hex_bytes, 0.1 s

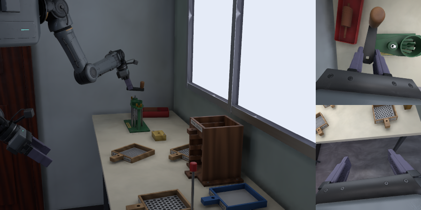R -362 418 1042, 70 67 25, 34 0 -94, 94. L -171 380 2089, 33 93 19, 7 18 -98, 27. Base. Camera 1408, 0 23 97, 100 0 0

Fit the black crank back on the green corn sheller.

80080080080080080000086C8DC83375084F81FFFF800800800
